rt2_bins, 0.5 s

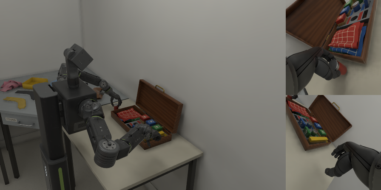R 371 -315 147, 19 9 -98, 89 41 21, 43, tips 12 12 104, 18 67 105, 3 68 105, -11 68 102, -24 69 92. L 487 344 63, 0 0 -100, -79 62 0, 29, tips 13 -20 104, 18 -62 105, 3 -62 105, -10 -56 102, -23 -58 92. Base. Camera -394 -1358 1048, 50 75 -42, 84 -55 2

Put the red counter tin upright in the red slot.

0 128 128 128 128 128 128 117 128 128 128 128 128 128 128 128 128 128 128 128 128 128 128 128 125 156 128 128 114 208 128 128 128 128 128 128 128 128 128 128 128 128 128 128 128 128 128 128
